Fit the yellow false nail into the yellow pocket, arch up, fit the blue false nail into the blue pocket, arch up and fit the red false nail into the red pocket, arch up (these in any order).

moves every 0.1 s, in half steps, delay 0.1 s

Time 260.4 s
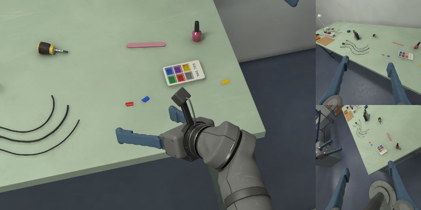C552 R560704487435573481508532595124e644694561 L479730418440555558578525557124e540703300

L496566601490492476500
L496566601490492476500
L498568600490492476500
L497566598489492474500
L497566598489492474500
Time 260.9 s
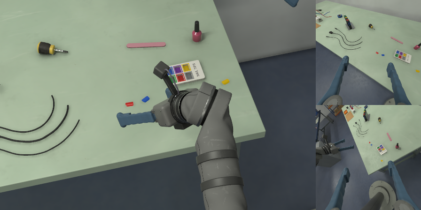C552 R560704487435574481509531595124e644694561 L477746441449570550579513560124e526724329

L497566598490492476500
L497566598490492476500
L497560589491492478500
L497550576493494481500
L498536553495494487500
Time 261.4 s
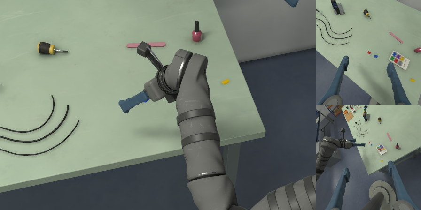C552 R560704487435574481509531595124e644694561 L476759462461582542577503564124e520729356

L500520530
L499508512499498498500
hold
hold
hold
L501510511495500494460
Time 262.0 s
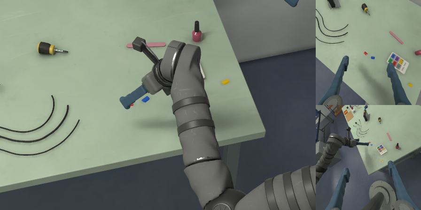C552 R560704487435573481508532595124e644694561 L476762465463584540576502565124e520730361

L499522521486500487460
L500538534478500480460
L499548537471498474500
L501554538467498472460
L502558535467498472460
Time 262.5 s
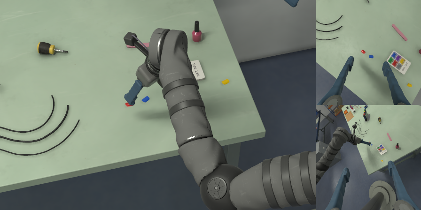C552 R560704487435574481509531595124e644694561 L475771472478594525575500566079e518725379

L502560526468498474460
L502562517468498474460
L502556508472498476500
L504548503477498482500
L504530498486498489500
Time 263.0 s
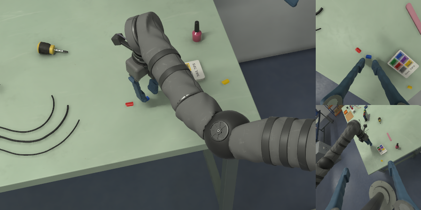C552 R560704487435574481509531595124e644694561 L476784476498600503575499567023e523719404

L501516497
L499506498497500499500
hold
L500500500
hold
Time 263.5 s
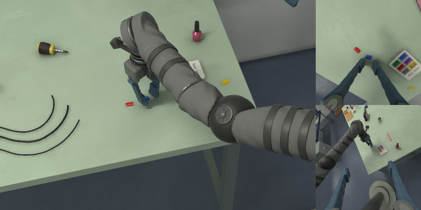C552 R560704487435573481508532595124e644694561 L476786476500600500574500567023e524717408

hold
L497504506
L495510512500502500500
L493512517
L495514516
L496512509
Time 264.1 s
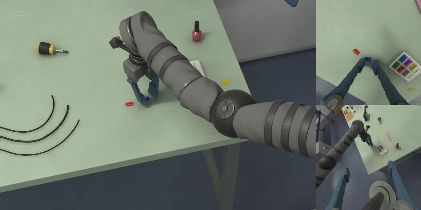C552 R560704487435573481508532595124e644694561 L475787478500600500575500566023e527715413

L498512505
L498510501
L499508503
L500506500
L500506500
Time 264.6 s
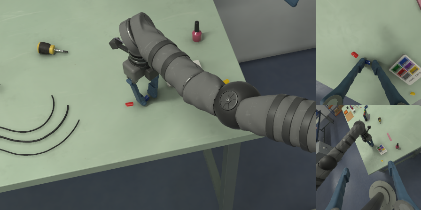C552 R560704487435573481508532595124e644694561 L475790479500600500575500566023e528715415

L500506500
hold
hold
L500506500
hold
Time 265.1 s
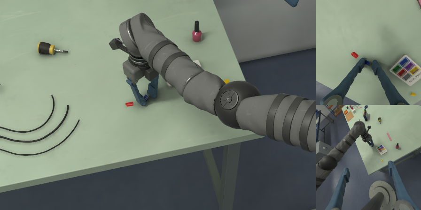C552 R560704487435573481508532595124e644694561 L474790479500600500575500566023e528715415

hold
L500504500
L500502500500500500490
L500500500500500500490
L500500500500500500490
hold
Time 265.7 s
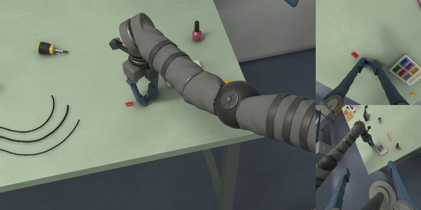C552 R560704487435573481508532595124e644694561 L474790479500600500575500566023e528715415

L500500500500500500487
hold
hold
hold
hold
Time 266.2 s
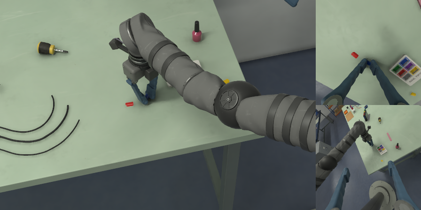C552 R560704487435573481508532595124e644694561 L474790479500600500575500566006e528715415

hold
L501500502
L505498504
L507498505
L503496501
